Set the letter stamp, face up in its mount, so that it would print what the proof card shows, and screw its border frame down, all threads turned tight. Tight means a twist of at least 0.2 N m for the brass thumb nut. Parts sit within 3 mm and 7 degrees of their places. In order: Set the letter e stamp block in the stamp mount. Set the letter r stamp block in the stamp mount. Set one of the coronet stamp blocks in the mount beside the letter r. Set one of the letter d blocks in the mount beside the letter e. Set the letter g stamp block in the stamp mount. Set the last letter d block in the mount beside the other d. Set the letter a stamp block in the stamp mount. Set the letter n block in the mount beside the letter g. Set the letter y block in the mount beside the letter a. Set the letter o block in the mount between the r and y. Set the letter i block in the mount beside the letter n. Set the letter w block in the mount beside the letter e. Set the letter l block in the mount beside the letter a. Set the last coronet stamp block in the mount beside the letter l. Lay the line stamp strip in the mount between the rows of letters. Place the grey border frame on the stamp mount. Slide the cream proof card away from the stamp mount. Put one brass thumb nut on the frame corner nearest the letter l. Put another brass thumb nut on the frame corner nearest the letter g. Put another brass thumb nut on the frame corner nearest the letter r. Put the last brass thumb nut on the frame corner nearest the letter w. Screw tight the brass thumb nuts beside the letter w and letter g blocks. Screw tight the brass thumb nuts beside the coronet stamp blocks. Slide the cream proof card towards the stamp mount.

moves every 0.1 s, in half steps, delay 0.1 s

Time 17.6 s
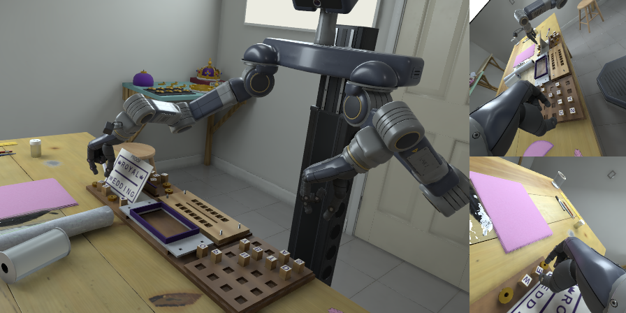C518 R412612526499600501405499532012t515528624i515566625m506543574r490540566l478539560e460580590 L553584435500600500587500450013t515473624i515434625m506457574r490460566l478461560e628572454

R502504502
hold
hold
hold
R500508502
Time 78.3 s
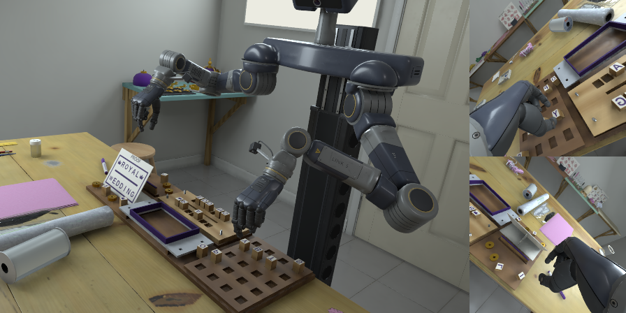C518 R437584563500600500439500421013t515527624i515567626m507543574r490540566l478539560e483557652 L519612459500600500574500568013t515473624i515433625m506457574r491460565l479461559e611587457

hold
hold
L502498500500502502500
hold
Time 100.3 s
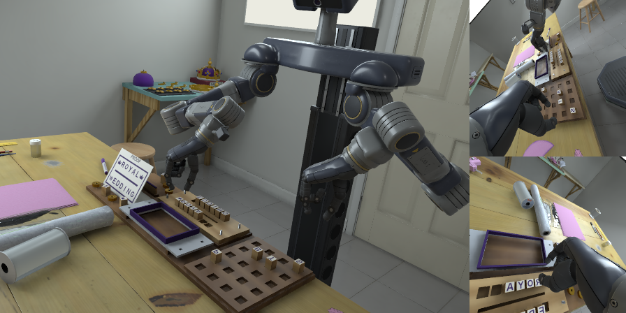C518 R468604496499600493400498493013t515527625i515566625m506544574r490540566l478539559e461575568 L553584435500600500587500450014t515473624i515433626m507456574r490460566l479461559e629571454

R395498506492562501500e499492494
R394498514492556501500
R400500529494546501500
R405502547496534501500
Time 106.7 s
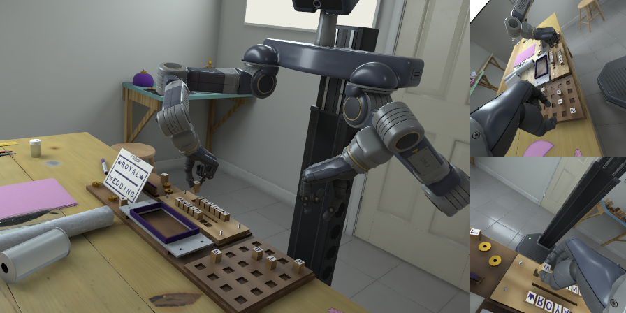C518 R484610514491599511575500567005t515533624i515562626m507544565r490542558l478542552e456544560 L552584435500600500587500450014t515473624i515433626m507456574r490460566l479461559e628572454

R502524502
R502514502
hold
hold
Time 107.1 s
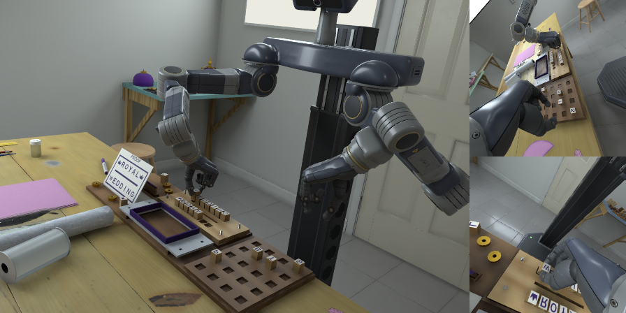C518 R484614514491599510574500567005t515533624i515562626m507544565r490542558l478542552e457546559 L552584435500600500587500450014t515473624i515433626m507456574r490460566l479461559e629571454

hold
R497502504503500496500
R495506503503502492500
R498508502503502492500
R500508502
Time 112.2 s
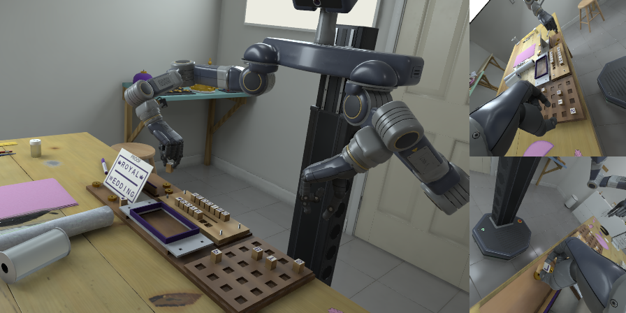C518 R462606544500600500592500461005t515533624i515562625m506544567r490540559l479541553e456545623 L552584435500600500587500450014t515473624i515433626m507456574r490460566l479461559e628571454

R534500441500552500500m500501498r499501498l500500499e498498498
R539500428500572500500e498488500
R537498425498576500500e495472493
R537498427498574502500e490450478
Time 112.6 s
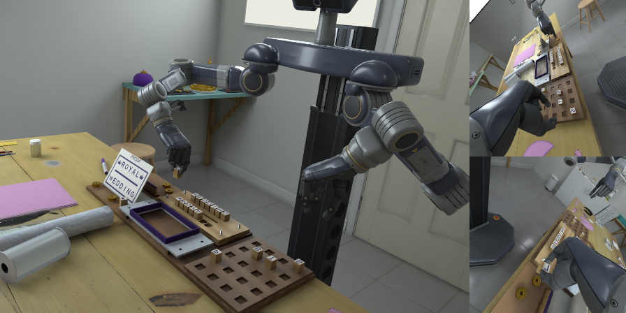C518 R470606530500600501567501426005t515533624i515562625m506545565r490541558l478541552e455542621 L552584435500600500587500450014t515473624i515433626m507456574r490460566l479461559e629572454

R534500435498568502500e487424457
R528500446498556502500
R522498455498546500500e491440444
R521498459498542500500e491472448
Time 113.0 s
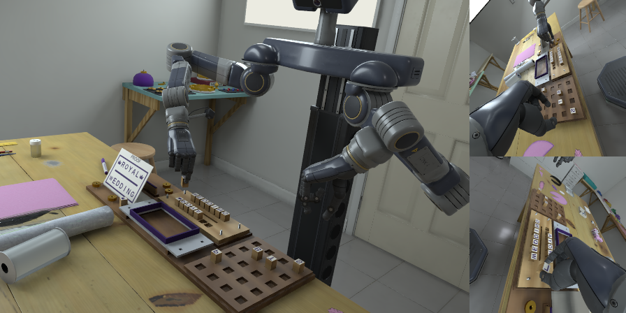C518 R476606516500600501527501404005t515533624i515562625m506545564r490541557l478541552e453526610 L552584435500600500587500450014t515473624i515433626m507456574r490460566l479461559e628571454

R523500459498542500500e488506451
R526500454498548500500e485552447
R527498448498556502500e482590440
R526496444498560502500e489602421 Le498496500
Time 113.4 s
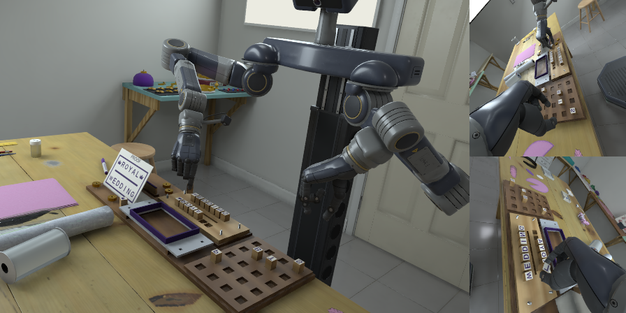C518 R482607506501600501494501400005t515533624i515562625m506545564r490541557l478541552e450536599 L552584435500600500587500450014t515473624i515433626m507456574r490460566l479461559e629571454

R530498434498568502500e500578384
R538500421500580500500e520550337
R538500423500576500500e536530338
R531506440500560502500
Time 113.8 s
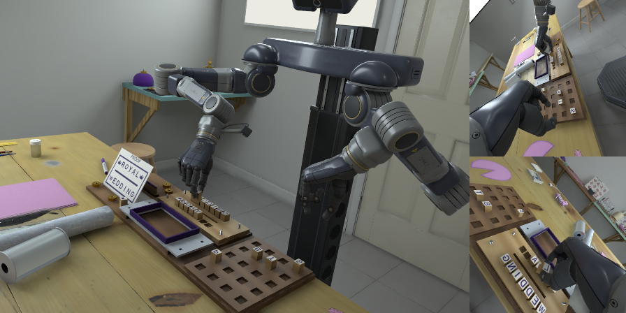C518 R489606491501600500444500417005t515533624i515562625m506545564r490541557l478541552e453548569 L552584435500600500587500450014t515473624i515433626m507456574r490460566l479461559e629571454

R520518467500538502500
R508526489500518500500
R500528500500506500500
R500524502
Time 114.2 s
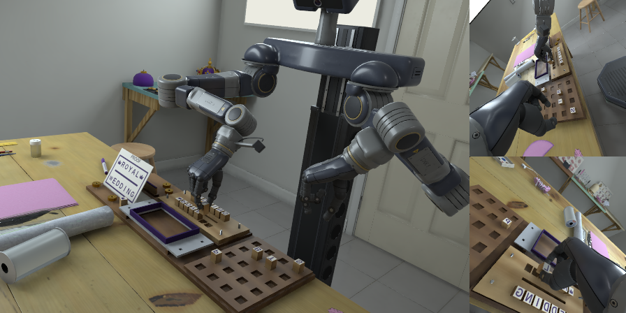C518 R492611484500600500426500433005t515533624i515562625m506545564r490541557l478541552e458553559 L552584435500600500587500450014t515473624i515433626m507456574r490460566l479461559e629571454

R502516502
R502506502
hold
hold
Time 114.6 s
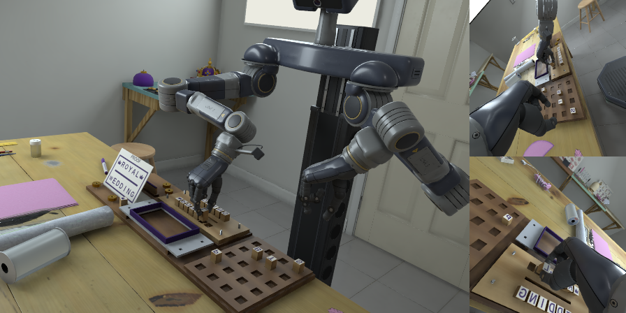C518 R492614484500600500426500433005t515533624i515562625m506545564r490541557l478541552e458554559 L553584435500600500587500450014t515473624i515433626m507456574r490460566l479461559e629571454

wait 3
R497500504
hold
R500498502
hold
hold
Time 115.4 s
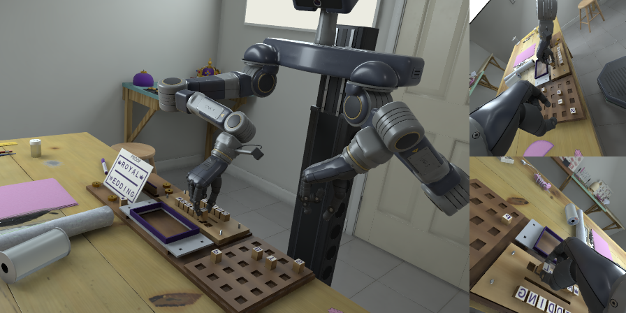C518 R492614484500600500426500433005t515533624i515562625m506545564r490541557l478541552e458554559 L552584435500600500587500450014t515473624i515433626m507456574r490460566l479461559e629571454

R501502504500500502500
R503506505497502506500
R503508505495502505500e503500494
R502510502
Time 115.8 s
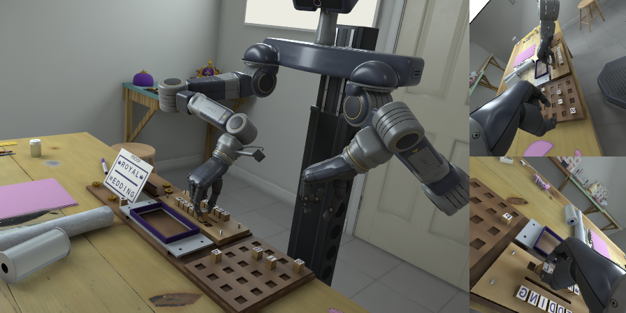C518 R492615484497600498425497434005t515533624i515562625m506545564r490541557l478541552e458554558 L553584435500600500587500450014t515473624i515433626m507456574r490460566l479461559e629571454

R502510502
R502510502
R500506502
R500504502
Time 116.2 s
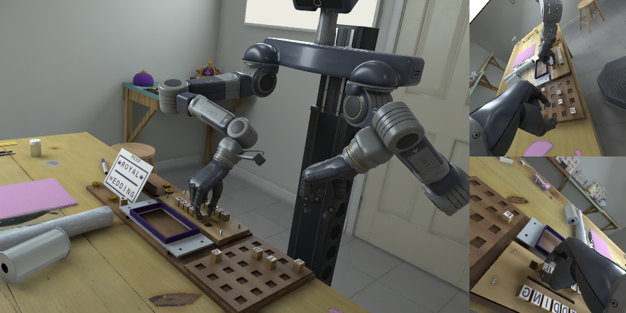C518 R493617484497600498425496434005t515533624i515562625m506545564r490541557l478541552e459555558 L552584435500600500587500450014t515473624i515433626m507456574r490460566l479461559e629571454

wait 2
Rr500501500
Rt500502499i500497499
R500500502t500499500i500501500r500499500
Rt500498500i500502500r500499500
R499496504t500497500i500503500
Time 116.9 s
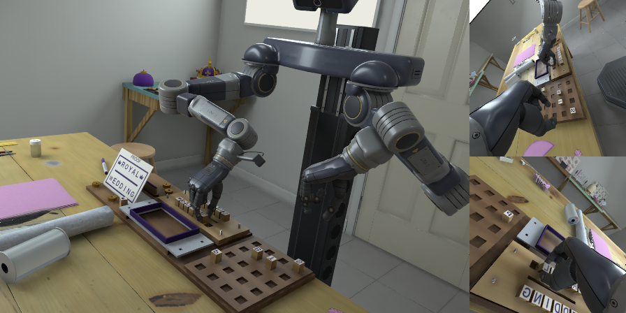C518 R492618484497600498425496434007t515532624i515563625m506545564r490541558l478541552e459556558 L553584435500600500587500450014t515473624i515433626m507456574r490460566l479461559e629571454

R501484504i500503500
R497474504t500497500m500500502r500500502l500500501
R478472508500502500500r500498503l500499504
R455476515500504500500m500498505r500499506e480478533
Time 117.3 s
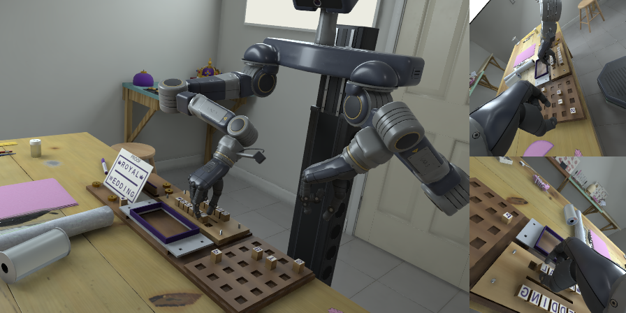C518 R492614484497600498425496434012t515529624i515566625m506545565r490541559l478541553e457554560 L553584435500600500587500450014t515473624i515433626m507456574r490460566l479461559e629571454

R427484524502508498500m500499504e475482552
R403494532502510498500l500500502e474488569
R395498535500512498500m500500502r500500502e475488577
R393500534500512498500m500500502r500500502l501500502e482492572
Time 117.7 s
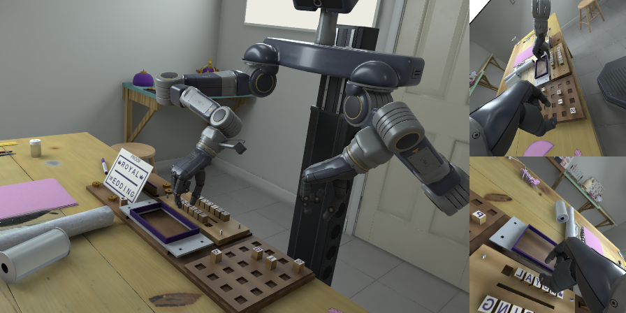C518 R474611490498600499421498439012t515528624i515566625m507544569r490540564l478540557e452550574 L552584435500600500587500450014t515473624i515433626m507456574r490460566l479461559e629571454

R395498533500512498500m500500502e487494567
R395498533500510500500m500500502e492494558
R395498533500510500500m500500502l500499501e495496554
R399500531500512500500m500500502e496494544
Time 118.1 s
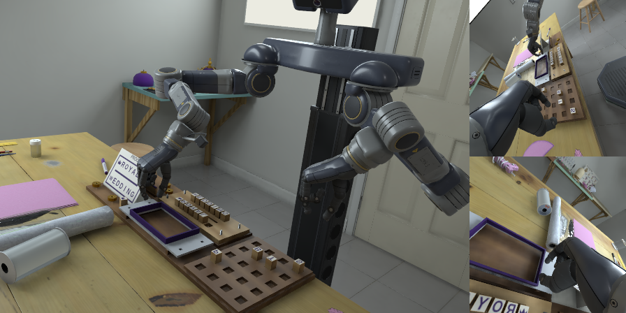C518 R451611496499600500416499445012t515528624i515566625m507543572r490540565l479540558e450549588 L552584435500600500587500450014t515473624i515433626m507456574r490460566l479461559e629571454

R420502527500510500500m500500502
R446502519500506500500
R474504510
R493506503
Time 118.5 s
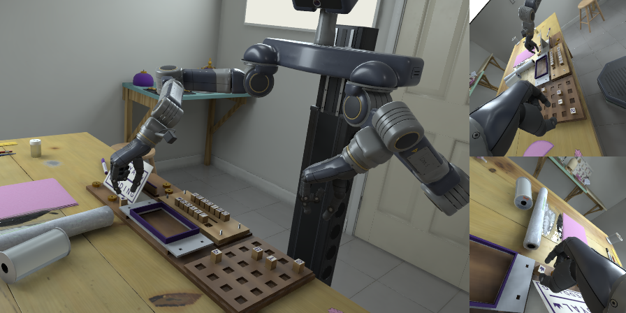C518 R435612501500600500413500451012t515528624i515566625m507543574r490540566l478539559e450549593 L552584435500600500587500450014t515473624i515433626m507456574r490460566l479461559e629571454

hold
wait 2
R502500502
hold
R504500501
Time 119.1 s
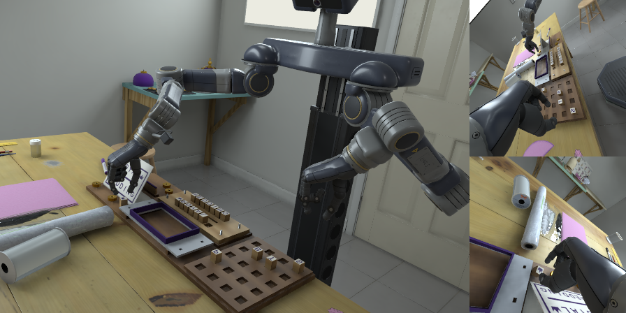C518 R435613501500600500413500451012t515528624i515566625m507543574r490540566l478539559e450549592 L552584435500600500587500450014t515473624i515433626m507456574r490460566l479461559e629571454

R504500501
hold
hold
R500508502
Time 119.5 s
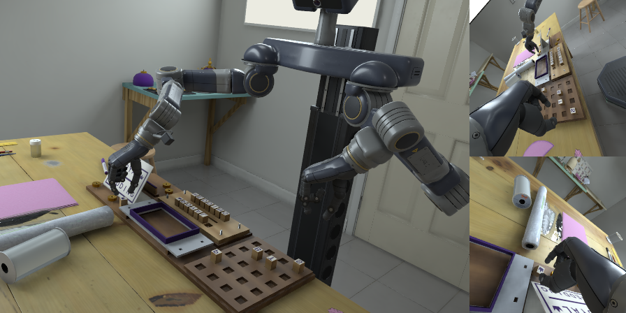C518 R436613501500600500413500451012t515528624i515566625m507543574r490540566l478539559e450549592 L552584435500600500587500450014t515473624i515433626m507456574r490460566l479461559e629571454

R500516502
R502522502
R502524502t500503500i500496500e501506492
R502520502t500504500i500495500e501506494
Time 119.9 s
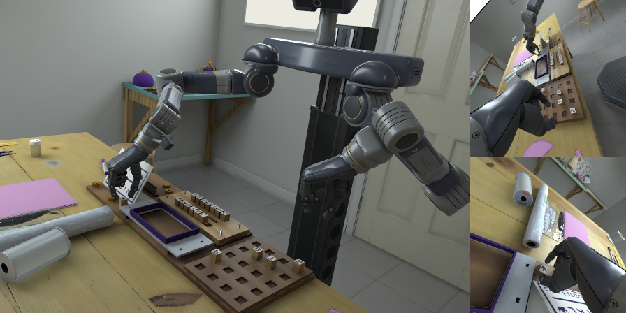C518 R436618501500600500413500451011t515528624i515566625m507543574r490540566l478539559e450551592 L552584435500600500587500450014t515473624i515433626m507456574r490460566l479461559e629571454

R500512502i500495500
Rt500503500i500496500
R500500502t500501500i500498499
Rt501505499i501494498m500500498r500501498l501500499
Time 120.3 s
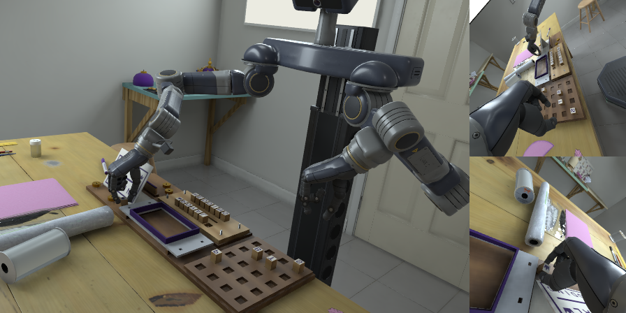C518 R436620501500600500413500451006t515531624i515562626m507543574r490540566l478539559e450552592 L552584435500600500587500450014t515473624i515433626m507456574r490460566l479461559e629571454

R502498502t501506498i501494498m500500497r500500497l501501497
R502484502t501507498i501494498
R500470502m500500497r500500497
R500458500500498500500m500500497r500500497l500500498
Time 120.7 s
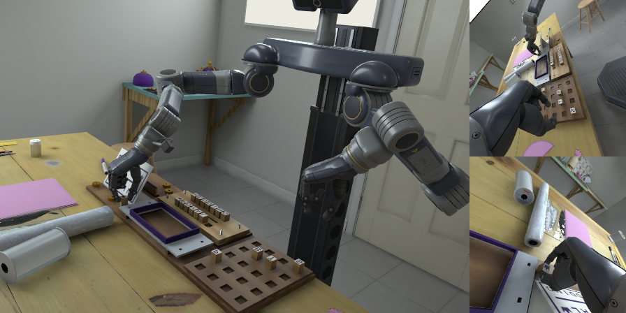C518 R436616501500600500413500451005t515532624i516561625m507543571r490540562l479540556e450551592 L552584435500600500587500450014t515473624i515433626m507456574r490460566l479461559e629571454

R504452501500496500500m500500497l500500498
R510458500500486500500i501494499m500500497r500500497l500501498e499476508
R519472495500472500500e498476512
R528484491500454500500m500500497r500501498l500501498e499484518
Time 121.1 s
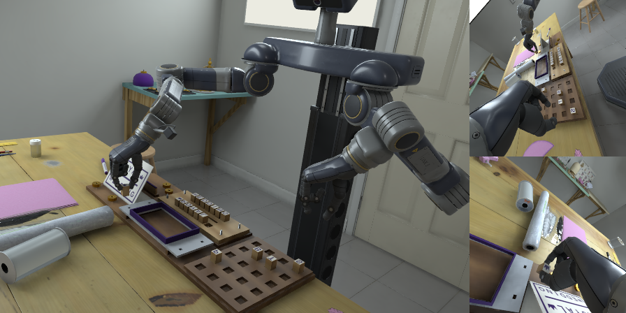C518 R438608500499600500419499441005t515532624i516561625m507544567r490540559l478541554e449546594 L552584435500600500587500450014t515473624i515433626m507456574r490460566l479461559e629571454

R539496488500440498500e502500527
R547496486500426498500e502498527
R555500485500414500500m500501499r500502499e501496516
R555500485500412500500e500494502
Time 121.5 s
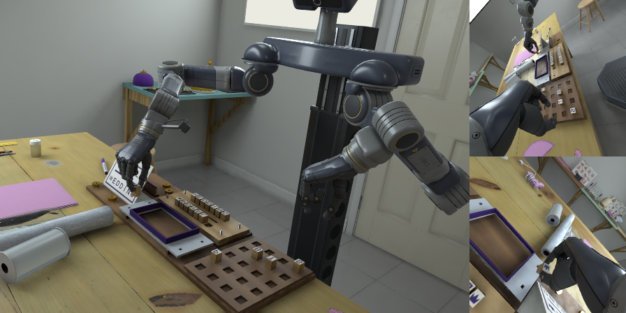C518 R449607496500600501469501405005t515532624i516561625m507544565r490542558l478541552e450545599 L552584435500600500587500450014t515473624i515433626m507456574r490460566l479461559e629571454

R554498483498416500500e499506492
R552500482498416500500
R554498481500412498500
R558500482500408498500
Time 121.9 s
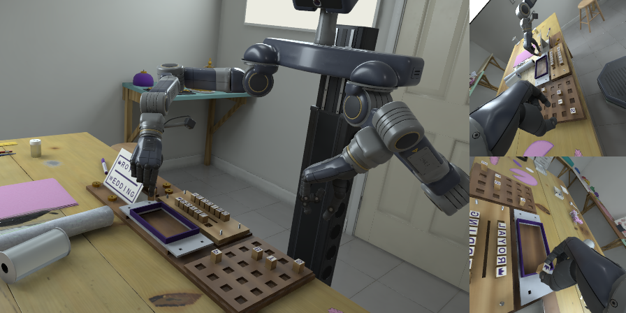C518 R459607493500600501524501403006t515532624i516561625m507545565r490542557l478541552e450550594 L552584435500600500587500450014t515473624i515433626m507456574r490460566l479461559e629571454

R562500482500404500500e507534424
R562500482500400500500e511518411
R562498480498400500500e518510397
R562500480500400500500e528500387
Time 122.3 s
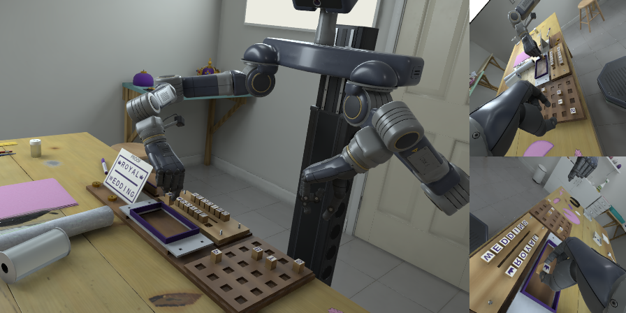C518 R472607488500600500583500445006t515532624i516561625m507545565r490542557l478541552e452555576 L552584435500600500587500450014t515473624i515433626m507456574r490460566l479461559e629571454

R562500480500400500500e539492381
R562498480500402500500e549482379
R562500482500404500500e561476383
R556498483500408500500e572478391
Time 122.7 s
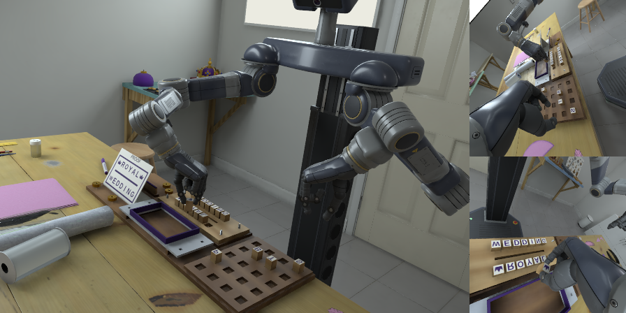C518 R486608483500600500599500516006t515532624i516561625m507545565r490542557l478541552e462552551 L552584435500600500587500450014t515473624i515433626m507456574r490460566l479461559e629571454

R549498486500420500500e570480409
R540500489500436502500
R530502493500454502500
R519508497500470500500
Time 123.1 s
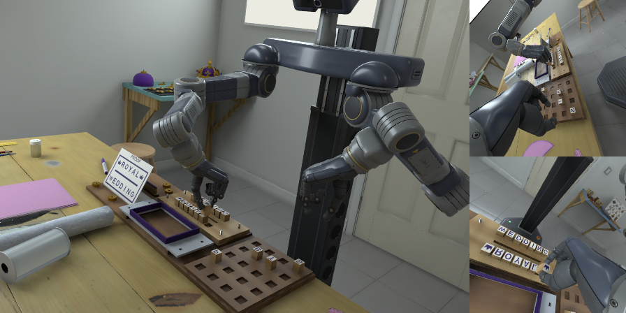C518 R495608480500600500579500561006t515532624i516561625m507545565r490542557l478541552e475549535 L553584435500600500587500450014t515473624i515433626m507456574r490460566l479461559e629571454

R508518499500484500500
R502524502
R500524502
R501518504
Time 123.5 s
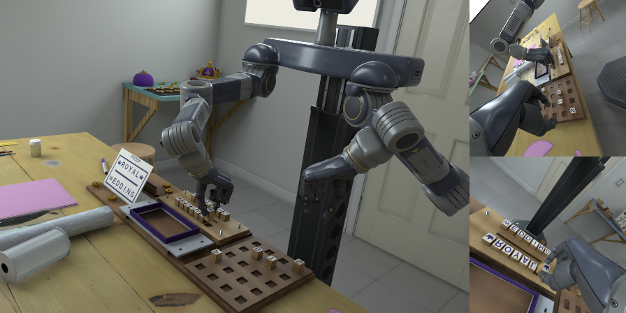C518 R496613480500600500574500567006t515532624i516561625m507545565r490542557l478541552e479551533 L552584435500600500587500450014t515473624i515433626m507456574r490460566l479461559e629571454

R501508504
hold
hold
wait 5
R499502504501502496500
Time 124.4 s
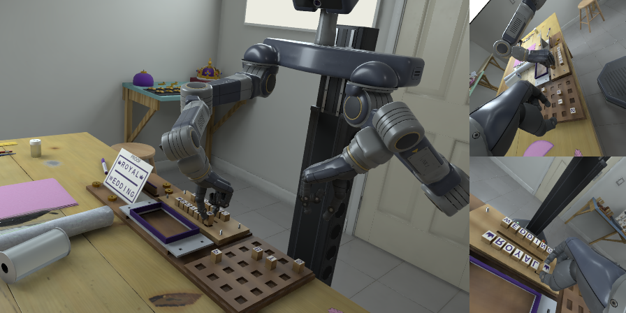C518 R496614480500600500574500567006t515532624i516561625m507545565r490542557l478541552e479552533 L553584435500600500587500450014t515473624i515433626m507456574r490460566l479461559e629572454

R497506504501502492500
R499508504503502492500
R502508502
R502510502500500500500
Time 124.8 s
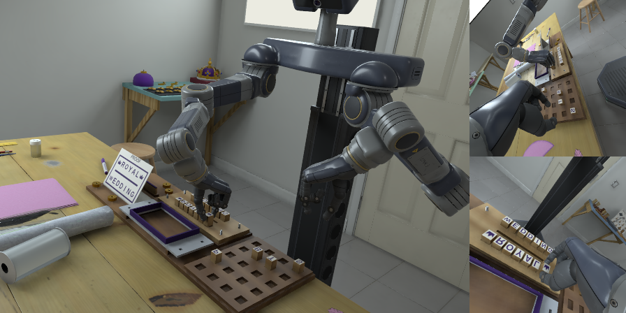C518 R496616480504600502575495566006t515532624i516561625m507545565r490542557l478541552e480553532 L552584435500600500587500450014t515473624i515433626m507456574r490460566l479461559e629572454

R499508504
R499506504
hold
hold
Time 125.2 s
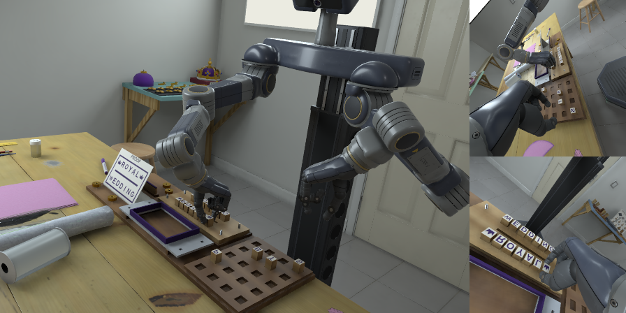C518 R496617480504600502575496566006t515532624i516561625m507545565r490542557l478541552e481554532 L552584435500600500587500450014t515473624i515433626m507456574r490460566l479461559e629572454

hold
R501500504t500503499i500497499
Rt500499500i500499500
Rt500498500i500502500
R500494502t500497500i500503500
R500482502i500503500
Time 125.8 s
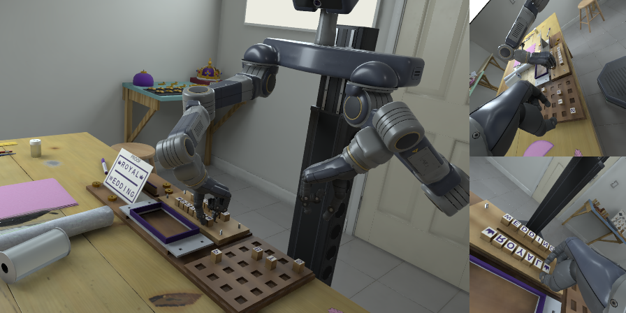C518 R496617480504600502575496566008t515530624i516562626m507545565r490542557l478541552e481554532 L552584435500600500587500450014t515473624i515433626m507456574r490460566l479461559e629572454

R499468504500502500500t500503500i499499500m499499510r500498509l501498507
R496454511500510500500t500505500i500495499m499499509r500498508
R491448519500520498500t500503501i500498500m499500508r500499507e458476531
R478454531501538496500t500502500i500496499m500500502
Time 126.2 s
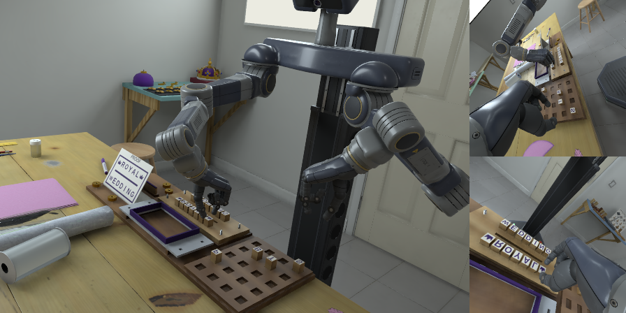C518 R495610481504600502579496562005t515532624i515561625m506543573r490540565l479539559e475550536 L553584435500600500587500450014t515473624i515433626m507456574r490460566l479461559e629571454

R468468543503556496500t500499500i500501500m500500501r500500501
R460484558503574494500t501500500
R454494569501588492500t500499500e417528654
R448498576499598492500e433530679
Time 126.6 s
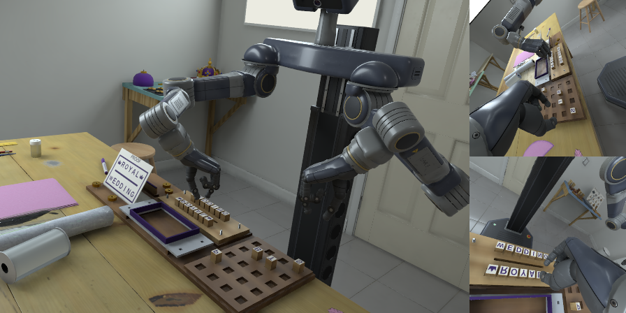C518 R487604492508600500599492511005t515532624i516561625m506544574r490540566l479539559e456553562 L552584435500600500587500450014t515473624i515433626m507456574r490460566l479461559e629572454

R448498578499602492500e458528688
R448498578497602491500e486526690
R448500578495602491500e513524687
R448500578493602493500e538518681
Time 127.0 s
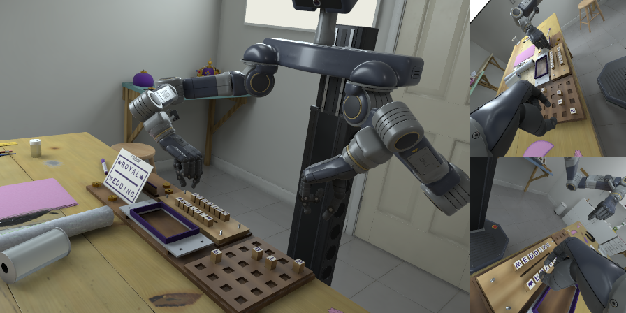C518 R476604507511599492583487447005t515532624i516561625m506544574r490540566l479539559e452559603 L552584435500600500587500450014t515473624i515433626m507456574r490460566l479461559e629572454

R448500578493600495500e556504668
R450500579493600495500e569488652
R451500575494600497500
R458498568494590499500
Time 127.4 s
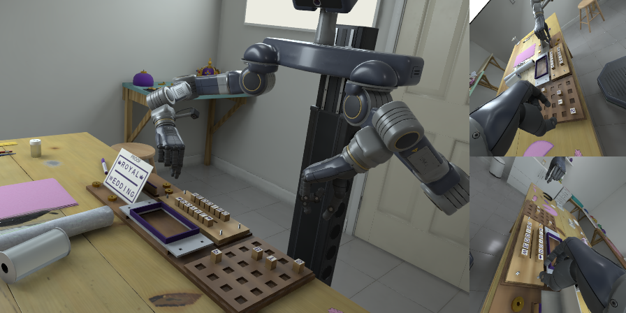C518 R465604523504598481523481405005t515532624i516561625m506544574r490540566l479539559e466556637 L552584435500600500587500450014t515473624i515433626m507456574r490460566l479461559e628571454

R466498559492578499500
R467500553494572501500e564532552
R467506551496572501500
R461512548495572503500
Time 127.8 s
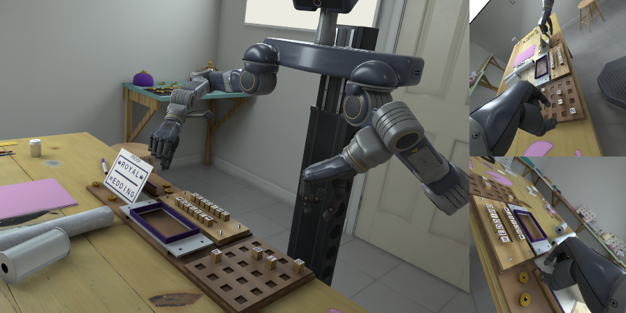C518 R456604536491597478466476409005t515532624i516561625m506544574r490540566l479539559e481562649 L552584435500600500587500450014t515473624i515433626m507456574r490460566l479461559e628571454

R450520530495564503500
R442530508498552502500
R454534498500534502500
R474530498502518502500
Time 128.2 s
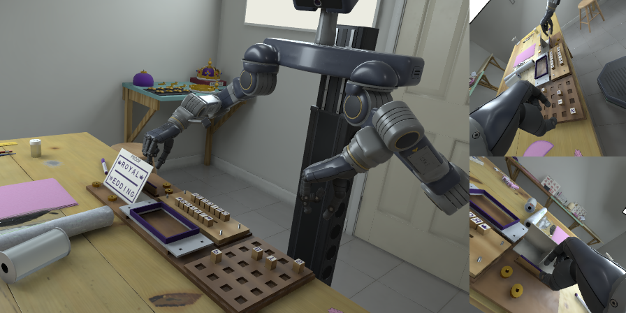C518 R445610540480596480430472434005t515532624i516561625m506544574r490540566l479539559e490582644 L552584435500600500587500450014t515473624i515433626m507456574r490460566l479461559e628571454

R490518500
hold
R502500502500500500500
hold
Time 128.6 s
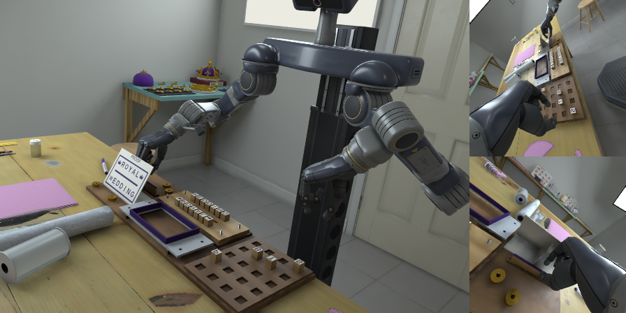C518 R443612540479596481429472436005t515532624i516561625m506544574r490540566l479539559e490584643 L552584435500600500587500450014t515473624i515433626m507456574r490460566l479461559e628571454

hold
R498508500
R496518499
R494524497
